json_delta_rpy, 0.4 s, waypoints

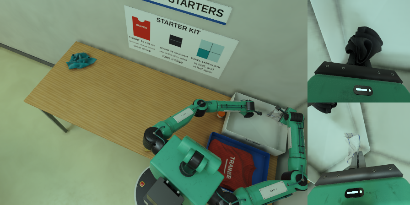R 867 -281 1071, 56 11 -82, 81 14 57, 2. L 834 -72 917, 46 -1 -89, -89 1 -46, 19. Base. Camera -204 21 2303, 37 31 -88, 67 -74 3

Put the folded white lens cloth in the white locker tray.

{"right": {"position": {"x": 26.5, "y": 0.5, "z": -11.0}, "rotation": {"roll": 1.1, "pitch": -4.6, "yaw": -0.5}, "grip": 0.00}, "left": {"position": {"x": 5.8, "y": -2.6, "z": -40.9}, "rotation": {"roll": 0.2, "pitch": -0.8, "yaw": 0.0}, "grip": 0.09}, "base": {"forward": 0.0, "left": -0.1, "turn_left": 0.0}}
